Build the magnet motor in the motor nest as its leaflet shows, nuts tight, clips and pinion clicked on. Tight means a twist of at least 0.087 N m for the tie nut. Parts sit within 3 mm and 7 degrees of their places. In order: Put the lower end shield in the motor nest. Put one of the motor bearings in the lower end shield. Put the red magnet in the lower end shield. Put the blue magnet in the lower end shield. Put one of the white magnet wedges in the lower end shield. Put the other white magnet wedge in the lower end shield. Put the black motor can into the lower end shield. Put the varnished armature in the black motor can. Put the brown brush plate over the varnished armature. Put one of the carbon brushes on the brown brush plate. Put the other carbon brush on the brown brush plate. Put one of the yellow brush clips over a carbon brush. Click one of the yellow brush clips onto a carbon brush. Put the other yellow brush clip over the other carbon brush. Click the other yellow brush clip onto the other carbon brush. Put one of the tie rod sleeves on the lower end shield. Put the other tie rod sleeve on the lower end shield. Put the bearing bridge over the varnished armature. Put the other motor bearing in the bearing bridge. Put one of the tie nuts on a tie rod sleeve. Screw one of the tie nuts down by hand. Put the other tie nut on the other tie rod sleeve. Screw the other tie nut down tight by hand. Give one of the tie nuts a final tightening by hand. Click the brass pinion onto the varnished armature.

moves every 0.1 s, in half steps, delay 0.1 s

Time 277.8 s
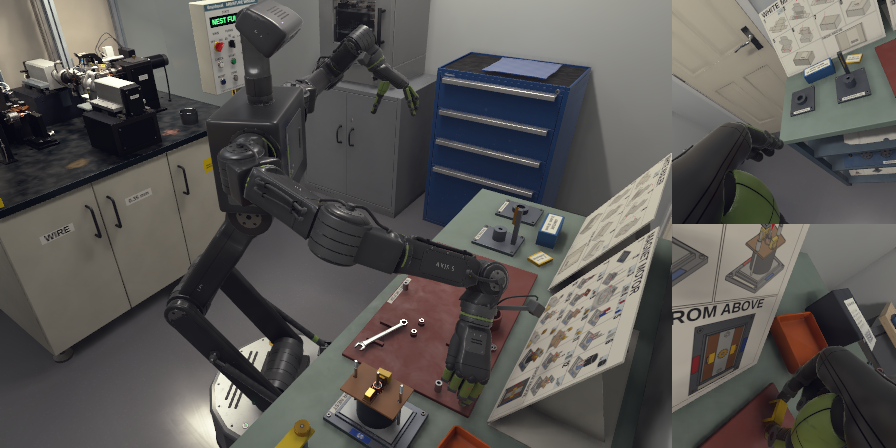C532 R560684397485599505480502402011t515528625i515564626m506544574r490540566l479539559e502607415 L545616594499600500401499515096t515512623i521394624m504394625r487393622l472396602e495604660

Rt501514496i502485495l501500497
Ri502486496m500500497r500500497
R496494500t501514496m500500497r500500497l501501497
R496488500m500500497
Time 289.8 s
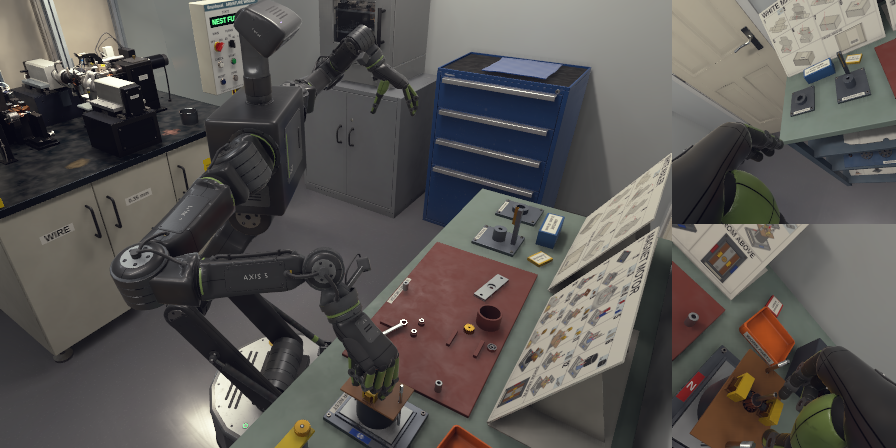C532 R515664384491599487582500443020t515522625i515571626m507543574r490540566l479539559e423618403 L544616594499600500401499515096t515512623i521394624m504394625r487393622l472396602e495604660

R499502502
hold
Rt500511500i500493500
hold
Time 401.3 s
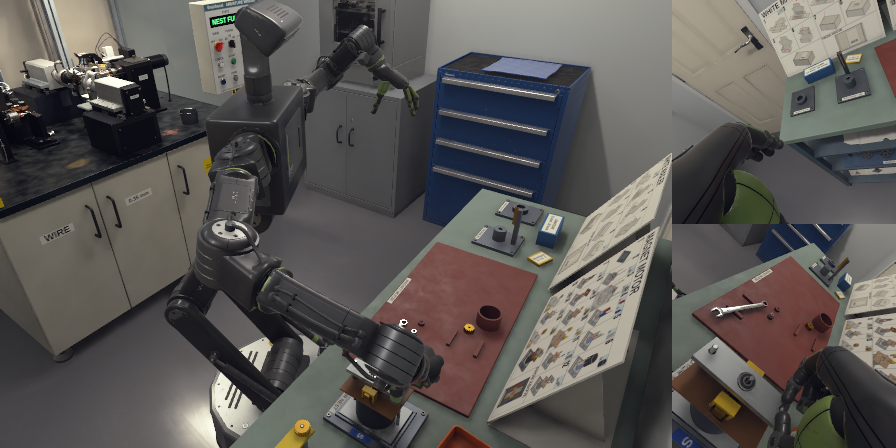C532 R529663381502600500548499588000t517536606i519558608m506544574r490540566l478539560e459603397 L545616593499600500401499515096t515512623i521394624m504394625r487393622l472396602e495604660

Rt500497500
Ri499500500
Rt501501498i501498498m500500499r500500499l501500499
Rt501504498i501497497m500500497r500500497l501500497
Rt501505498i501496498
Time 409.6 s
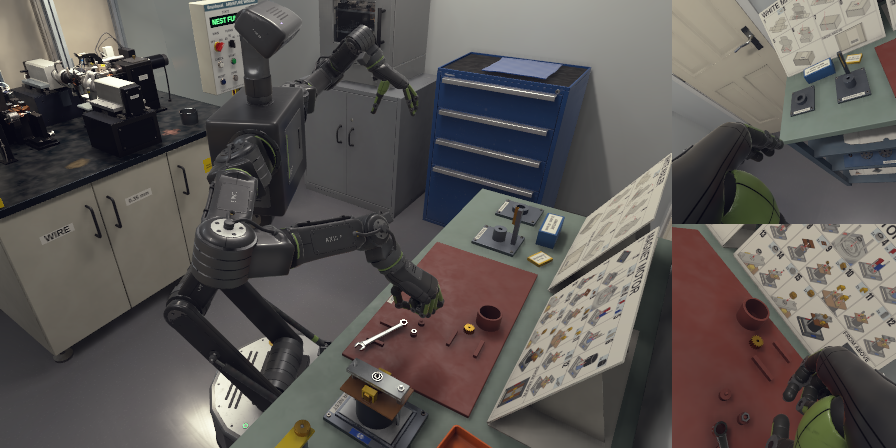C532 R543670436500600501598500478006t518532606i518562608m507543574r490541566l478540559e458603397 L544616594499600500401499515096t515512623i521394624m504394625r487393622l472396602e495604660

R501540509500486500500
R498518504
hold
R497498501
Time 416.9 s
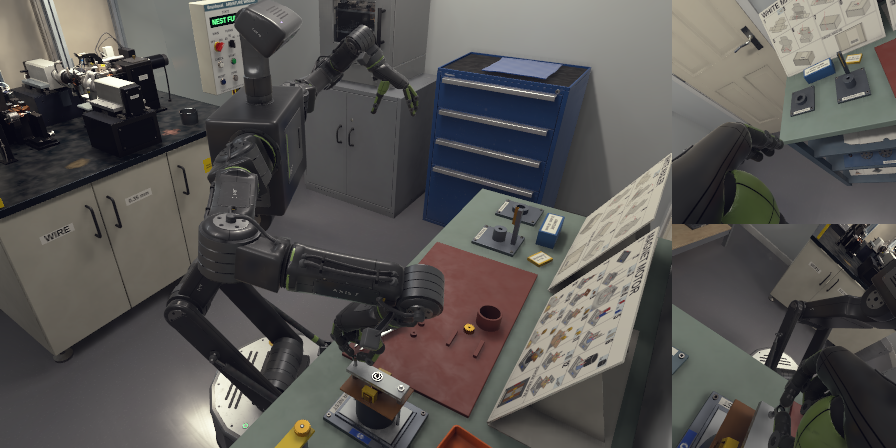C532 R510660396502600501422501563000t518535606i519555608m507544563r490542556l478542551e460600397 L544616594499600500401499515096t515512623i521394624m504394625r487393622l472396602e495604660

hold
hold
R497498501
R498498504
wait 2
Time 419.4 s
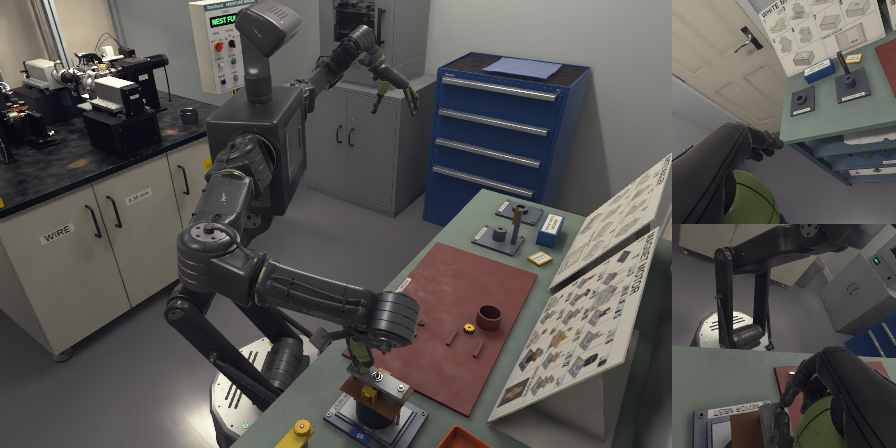C532 R511662396502600500482500598000t518535607i519555608m507545563r490543556l478542551e450605397 L545616593499600500401499515096t515512623i521394624m504394625r487393622l472396602e495604660

R496502498501608498500e401540519
R496502498501608498500
R496502498501608498500
R496502498500608500500e414532535
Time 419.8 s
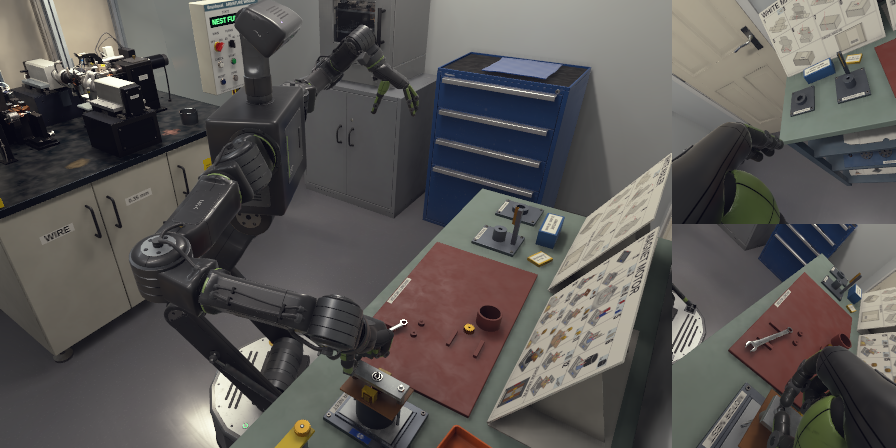C532 R511662395502600500558499582000t518535606i519555608m507545563r490543556l478542551e431612400 L544616594499600500401499515096t515512623i521394624m504394625r487393622l472396602e495604660

R496500498500604500500
R496500500501600498500e436514534
R496500500501594498500
R495500502500590500500e466496518
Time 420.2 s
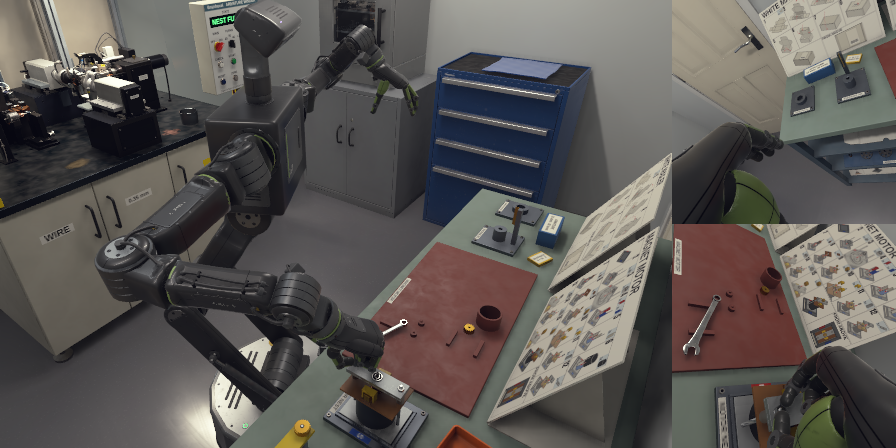C532 R510662394502600501598498518000t518535606i519556608m507545563r490543556l478542551e415616407 L544616594499600500401499515096t515512623i521394624m504394625r487393622l472396602e495604660

R495500502500588500500e485504511
R495500502500586500500
R497500503500586500500e512504492
R497500503499592502500t500504498
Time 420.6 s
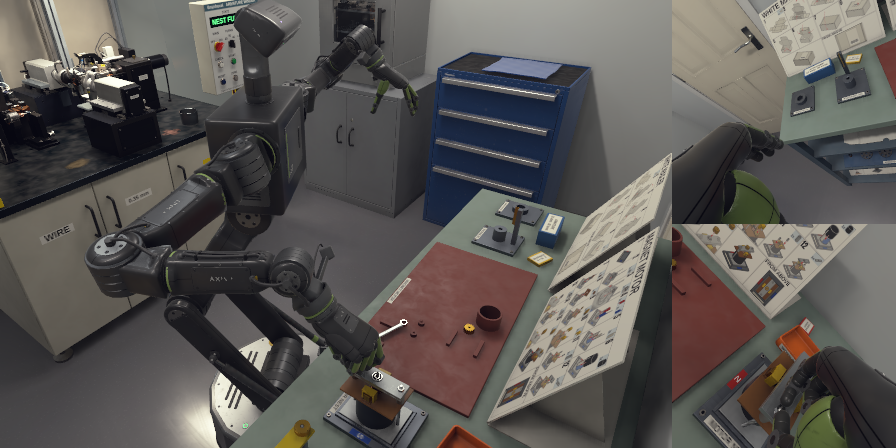C532 R509662394502600502589499455000t519536606i519556608m507545563r490543556l478542551e411616409 L544616594499600500401499515096t515512623i521394624m504394625r487393622l472396602e495604660

R497500503499600502500
R497500503500604500500e577478461
R496500505498606499500
R498500506499608502500
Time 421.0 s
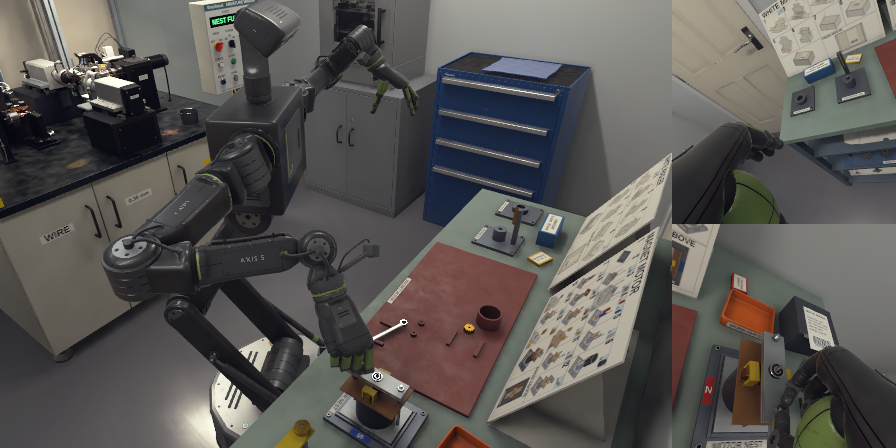C532 R509663394502600503538501408000t518535606i519556608m507545563r490543556l478542551e422614403 L544616594499600500401499515096t515512623i521394624m504394625r487393622l472396602e495604660

R498500504499608502500
R498500504499608502500
R498500504501608503500
R500500504501608503500e583472498
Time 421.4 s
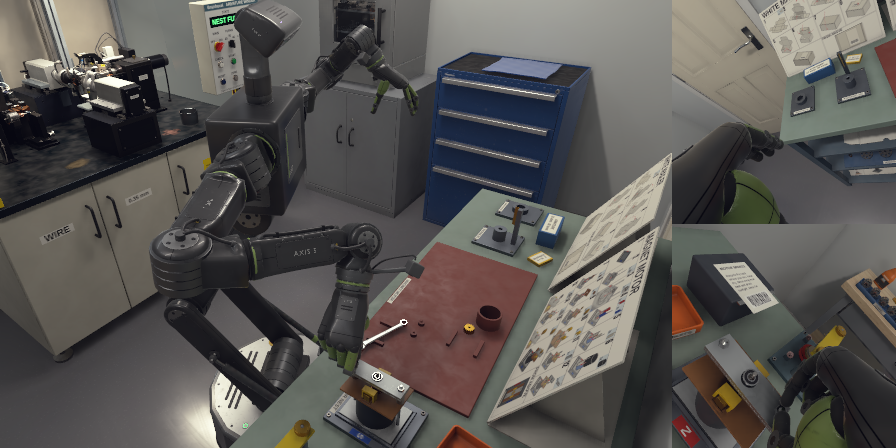C532 R508663395503600502461503408000t518535606i519555608m507545563r490543556l478542551e444606397 L544616594499600500401499515096t515512623i521394624m504394625r487393622l472396602e495604660

R500502504501606503500
R501500503501576503500
R499500502500532500500
R500500500500506500500
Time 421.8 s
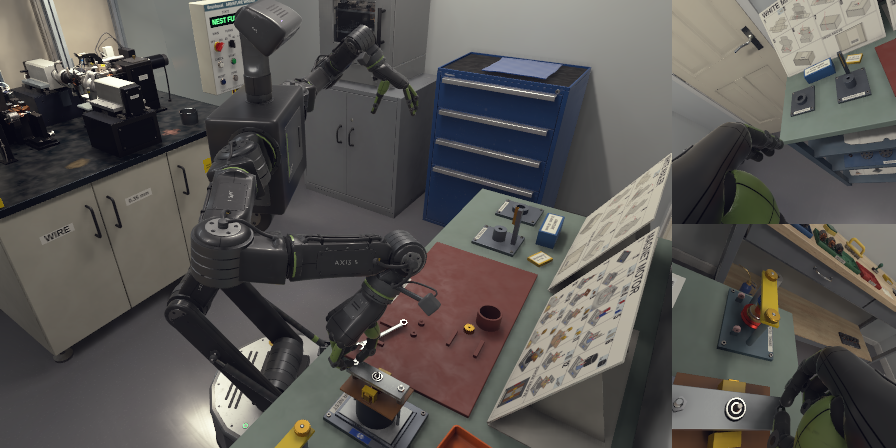C532 R508663396502600502410503456000t518535606i519555608m507545563r490543556l478542551e458602397 L545616594499600500401499515096t515512623i521394624m504394625r487393622l472396602e494603660

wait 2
Rt500504498
R499502502t500502499i500498499
Rt500499500i500501500
R499500502500492500500t500497500i500503500
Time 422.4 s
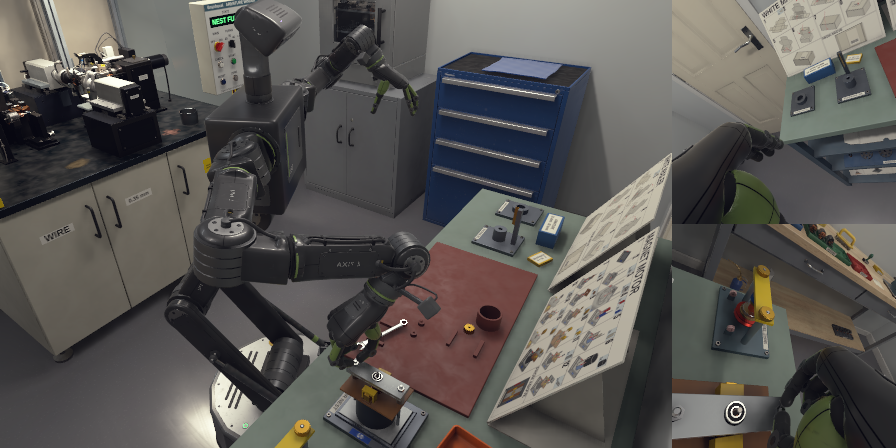C532 R508663396502600501409503459000t518535606i519556608m507545563r490543556l478542551e459602397 L544616594499600500401499515096t515512623i521394624m504394625r487393622l472396602e494603660

R500500500500456500500t500495501i500505500
R499498497500414500500t500497500
R496496498500394500500t500499500i499504500m500499503r500499502l500499501
R496496498501392498500m500499506r500497503l501497503
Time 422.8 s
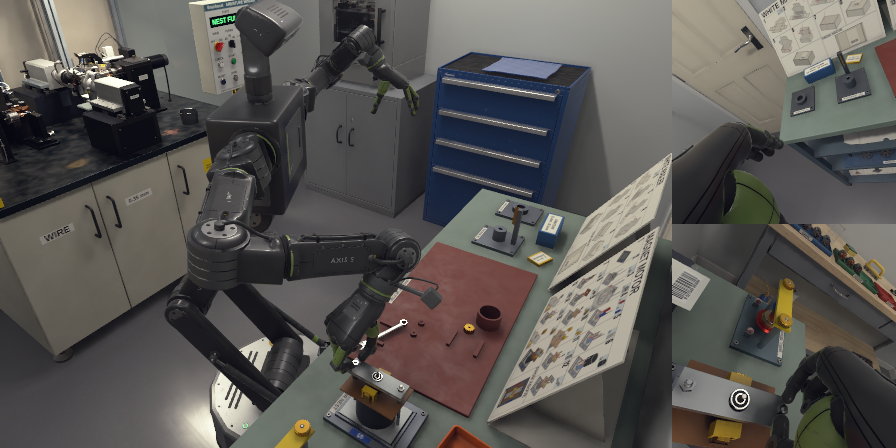C532 R509663395502600502427503432006t518531606i519560608m507545563r490543556l478542551e454603397 L545616594499600500401499515096t515512623i521394624m504394625r487393622l472396602e494603660

R498498499501392498500r500498506l500499504e402538511 Le502500501
R499498497498392499500m500500506r500499504l500499503
R501498498498390499500m500499505l500501504e389550532
R501498498499390497500m500499505r500500502l501499504 Le504500500
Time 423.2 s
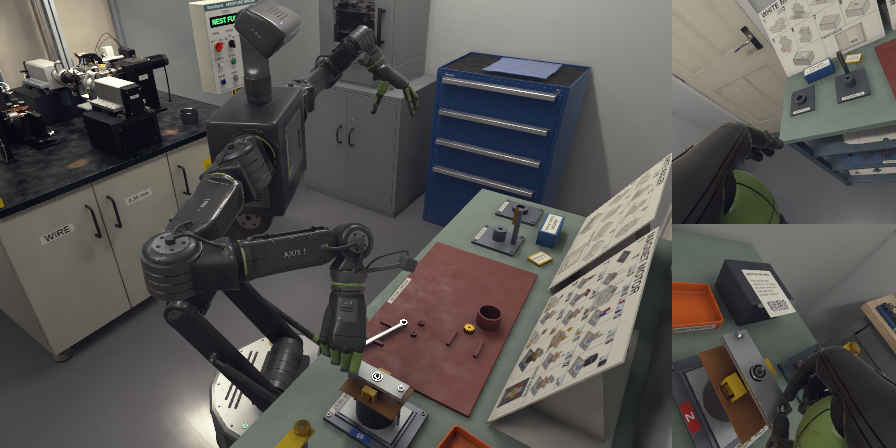C532 R508663395502600502498502400007t518532606i518562608m507544569r490540561l478540555e435610399 L544616594499600500401499515096t515512623i521394624m504394625r487393622l472396602e494604660

R503500499501394498500m499500502r500500502l501499504
R501500498501396498500m499500501r500500502e423506539
R502498501501404498500r500500502e444470526
R502498501501414498500m500500501r500500502
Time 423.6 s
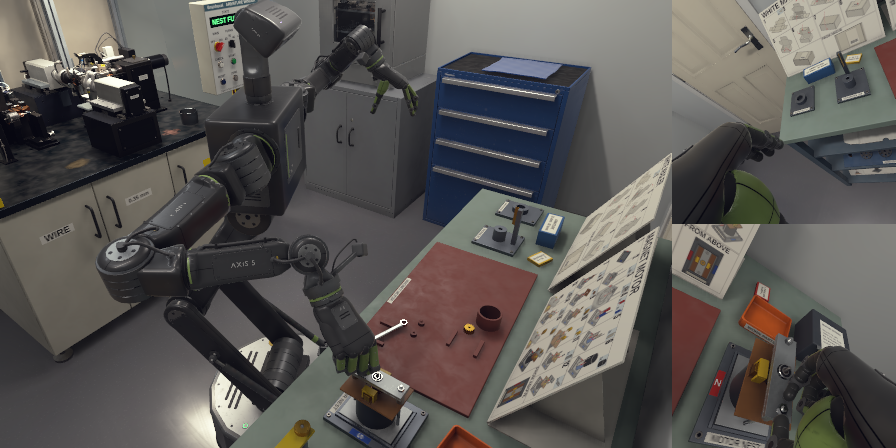C532 R509663394501600502571501429006t518532606i518562608m506543573r490540564l479539559e415616407 L544616594499600500401499515096t515512623i521394624m504394625r487393622l472396602e494604660

R504498500501418498500r500500502
R505498498502420496500
R503498499502420496500
R503498499501418498500e528510486
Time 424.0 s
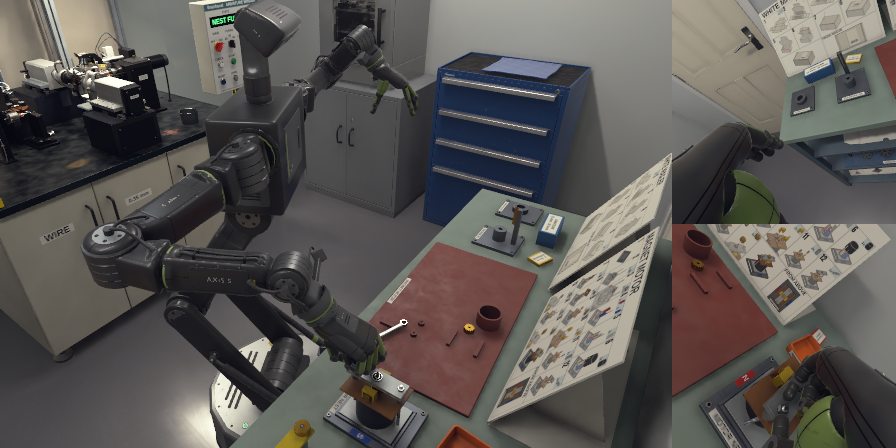C532 R509663394501600501599499483006t518532606i518563608m506543574r490540566l479539560e411611409 L544616594499600500401499515096t515512623i521394624m504394625r487393622l472396602e494604660

R504498502500412500500
R506498502500404500500
R503498503500396500500
R503498503501392498500
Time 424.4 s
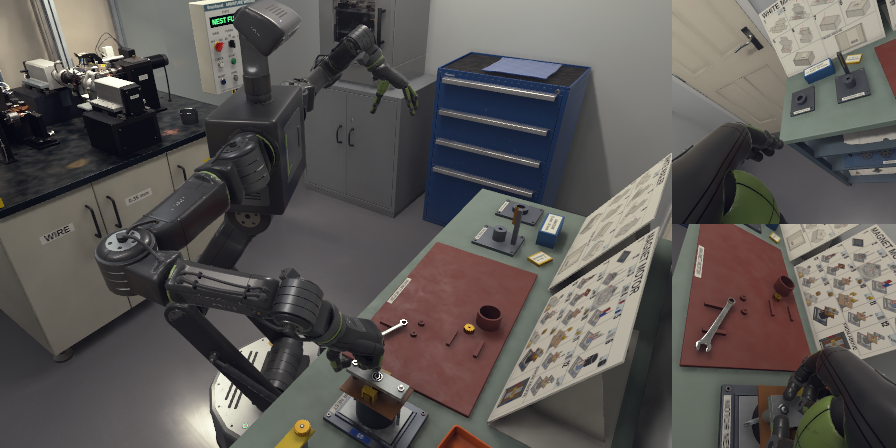C532 R510662394501600501589498546006t518532606i518563608m506543574r490540566l479539560e420612404 L544616594499600500401499515096t515512623i521394624m504394625r487393622l472396602e494603660

R502498505498392499500
R500498504498392499500
R498498504499390502500
R498500504499390502500
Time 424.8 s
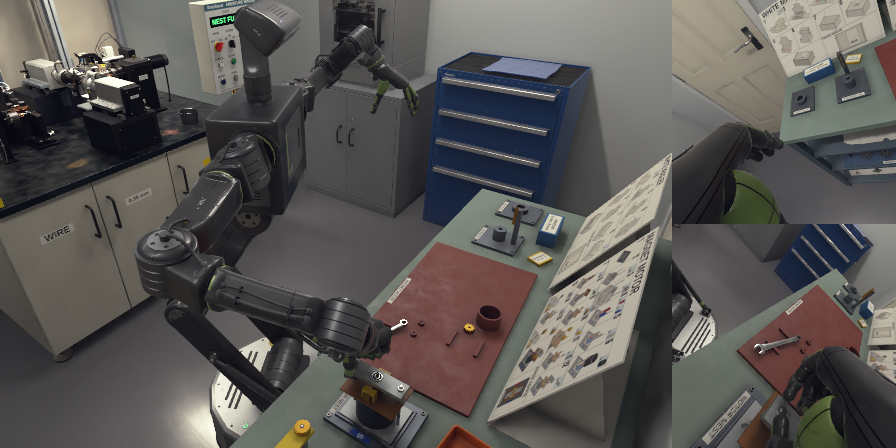C532 R510662395503600501529499596006t518532606i518563608m506543574r490540566l479539560e438607398 L544616593499600500401499515096t515512623i521394624m504394625r487393622l472396602e494603660

R498500506497392501500
R496500505497392501500
R495498502497390501500e559488505
R497498503499404502500
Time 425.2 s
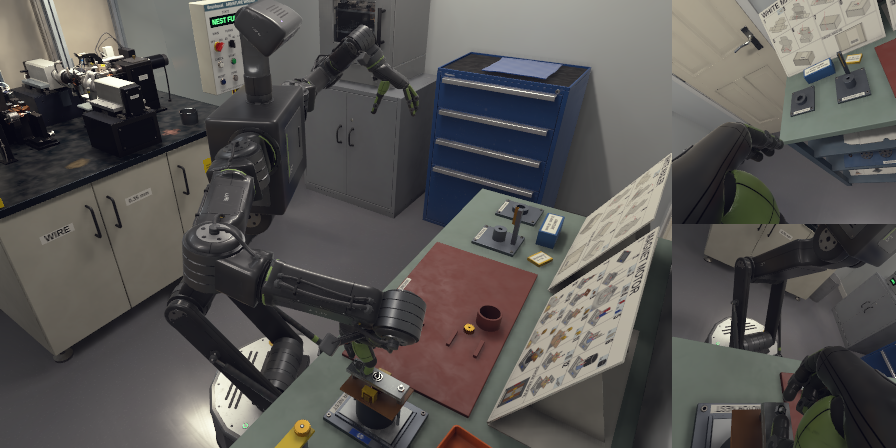C532 R510663396503600501451501587006t518532606i518563608m506543574r490540566l479539560e456604397 L545616593499600500401499515096t515512623i521394624m504394625r487393622l472396602e494603660

R497498501499444502500
hold
hold
R497498501498500499500
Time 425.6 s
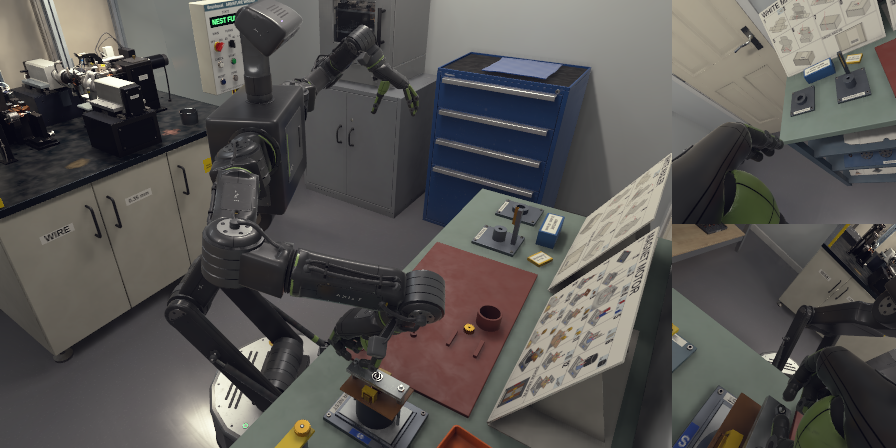C532 R510663396502600502418501557006t518532606i518563608m506543574r490540566l479539560e461603397 L545616594499600500401499515096t515512623i521394624m504394625r487393622l472396602e494603660

hold
hold
R499498502500480500500
R497498501500464500500t500505500i501495500
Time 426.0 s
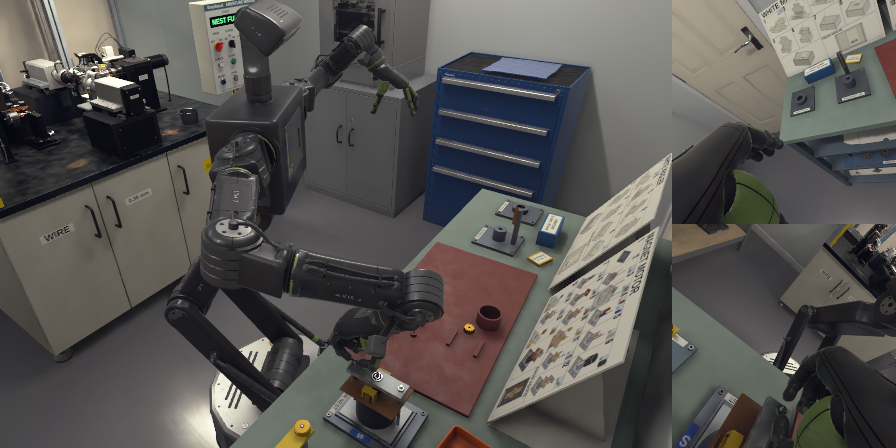C532 R510663396503600501418502557006t518532606i518563608m506543574r490540566l479539560e461603397 L544616594499600500401499515096t515512623i521394624m504394625r487393622l472396602e494603660

R499498502500474500500
Ri501495500
Ri500495500
Rt499496500i500495500
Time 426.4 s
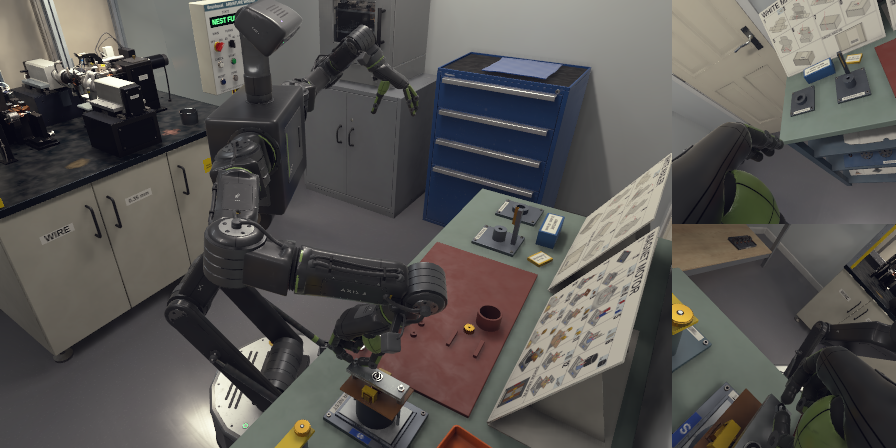C532 R510663396503600501409502542000t518536606i519558608m506543574r490540566l479539560e462603398 L544616594499600500401499515096t515512623i521394624m504394625r487393622l472396602e494603660

Rt500497500i500499499
Rt500501499i501497498m500500499r500500499l500500499
Ri501497497m500500497r500500497l500500498
Rt500504498i500496498l501500497
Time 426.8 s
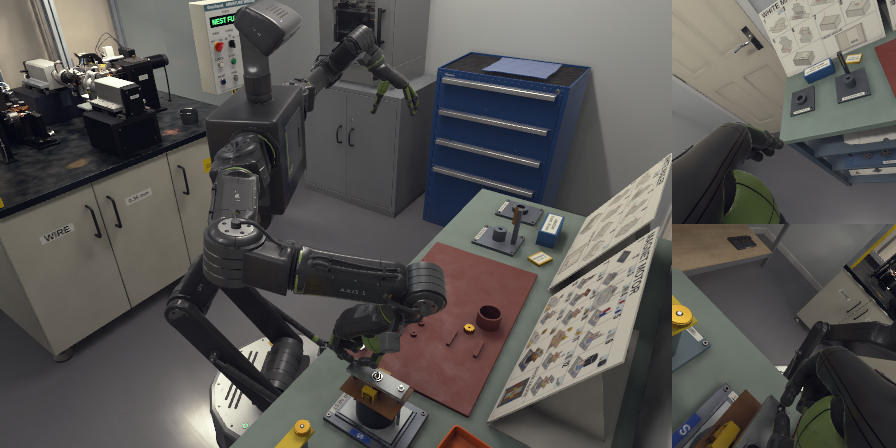C532 R510663396503600501409502542001t518534606i519556608m506543574r490540566l479539559e462603398 L544616594499600500401499515096t515512623i521394624m504394625r487393622l472396602e494603660

Ri500496498m500500497r500500497
R500498500500506500500t501504498i501495498m500500497r500500497l501501497
R500500500500542500500m500500497
R502500501500582500500t500505498i501494497m500500497r500500497l500500498
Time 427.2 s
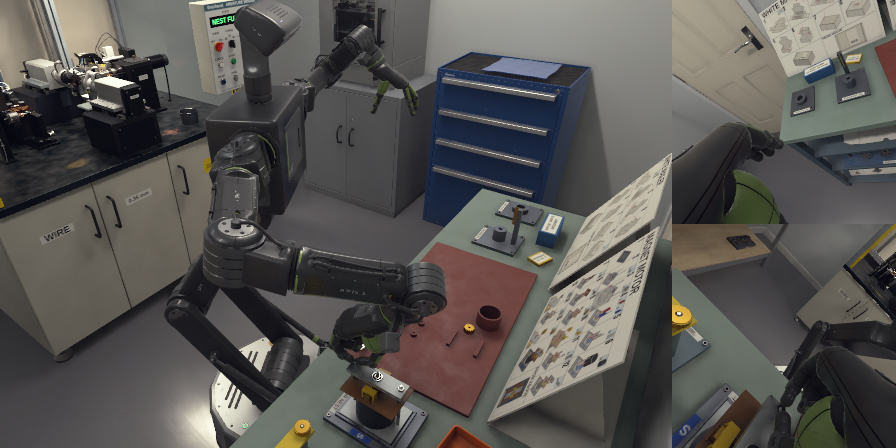C532 R510663396502600501410502544000t518535606i519556608m506543570r490540562l479539556e462603398 L544616594499600500401499515096t515512623i521394624m504394625r487393622l472396602e494603660

R503500499500600500500t501506497i501493497m500500497r500501497l500500498
R501500498500604500500t500507497m500500497l500500498
R501500498500606500500m500500497r500501498l500501498
R499500497500606500500r500501498
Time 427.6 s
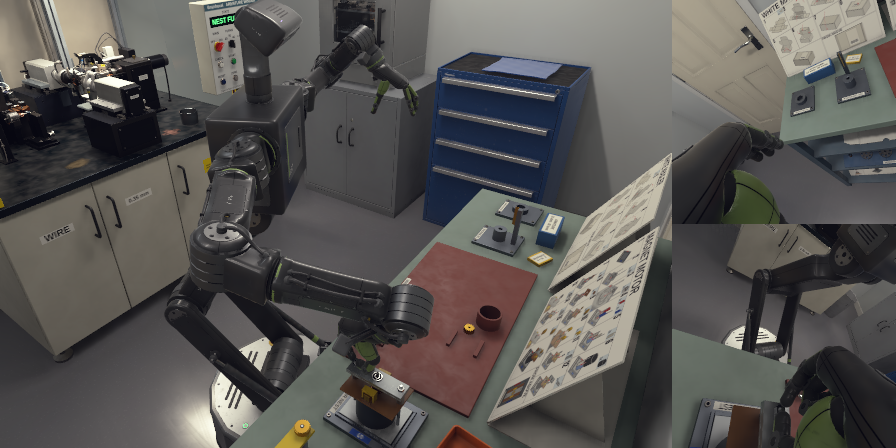C532 R510663396502600500456501590000t518535606i519555608m506544566r490541559l479540553e455604397 L544616594499600500401499515096t515512623i521394624m504394625r487393622l472396602e494603660

R499500497501604498500t501507497m500501498l500501499e415516506
R499500497501604498500e408524513 Le507506499
R497500497500606500500r499501499l500501499
R497502497500606500500e404526527
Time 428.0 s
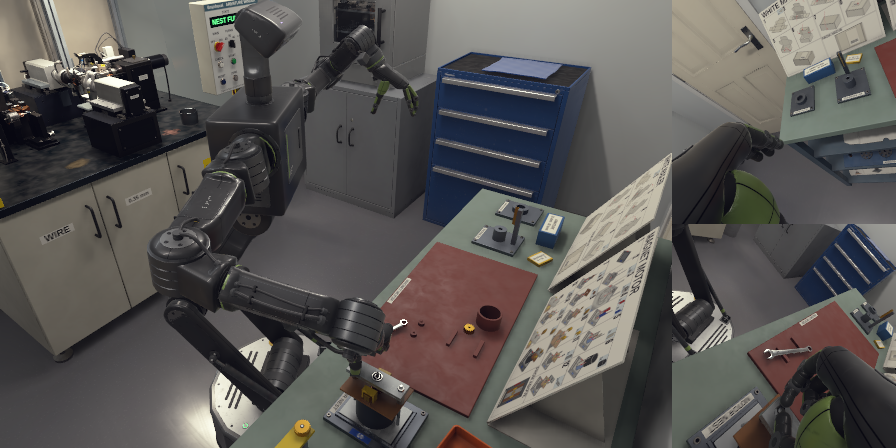C532 R511662395502600500532499595000t517535606i519555608m506544564r490542557l478541552e438608398 L544616594499600500401499515096t515512623i521394624m504394625r487393622l472396602e495604660

R496502498500604500500
R494502498501604498500e416516534
R494502500500598500500
R494502500500592500500e445500529
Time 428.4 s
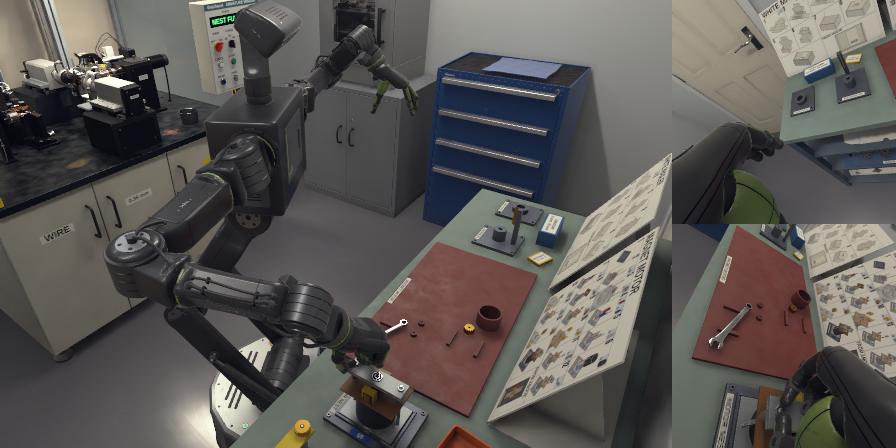C532 R510662394501600501589498545000t517535606i519555608m506545563r490542556l478542551e420612404 L544616594499600500401499515096t515512623i521394624m504394625r487393622l472396602e494604660

R495502502500586500500
R495502502498582499500e472494516
R495502502498580499500e485502509
R494502504500582500500
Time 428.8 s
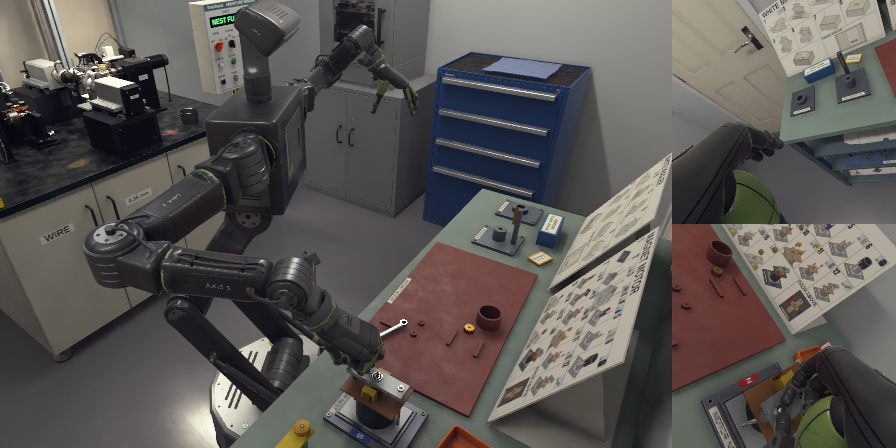C532 R510662394502600501598499482000t517535606i519555608m506545563r490542556l478542551e411611408 L544616594499600500401499515096t515512623i521394624m504394625r487393622l472396602e494603660

R494502504500584500500e516504492
R496502505499588502500
R496502505499596502500
R496502505499602502500
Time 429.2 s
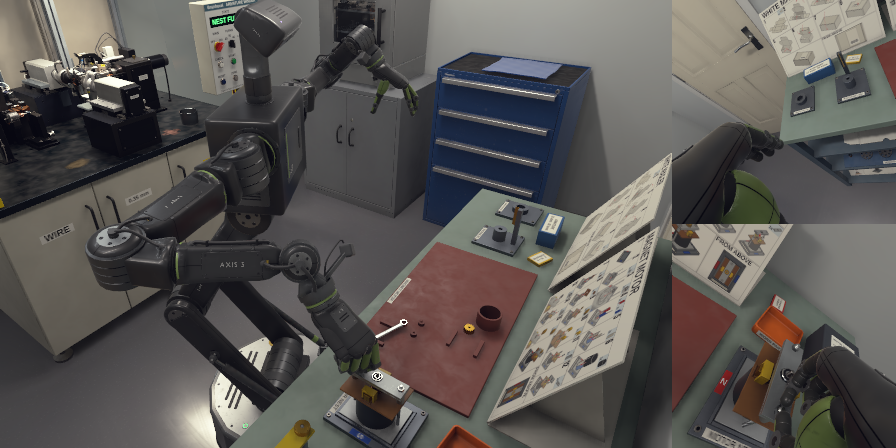C532 R509662394502600502570500428000t517536606i519556608m506545563r490542556l478542551e414611407 L544616594499600500401499515096t515512623i521394624m504394625r487393622l472396602e494603660

R498502506499606502500
R498502506499606502500
R498502506499604502500
R498502506501604503500
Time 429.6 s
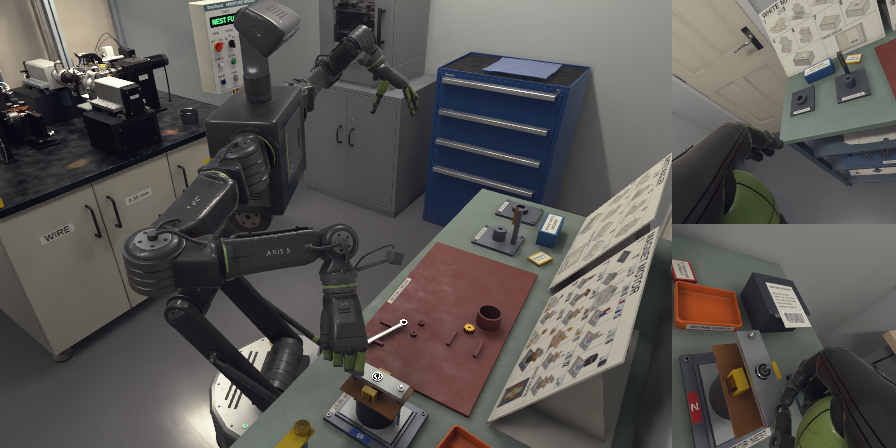C532 R508663394503600502500502400000t517535606i519555608m506545563r490542556l478542551e433608399 L544616594499600500401499515096t515512623i521394624m504394625r487393622l472396602e494603660

R500502504501604503500
R500502504500606504500e586482497 Le498500499
R502502505500606504500
R501500503501582503500
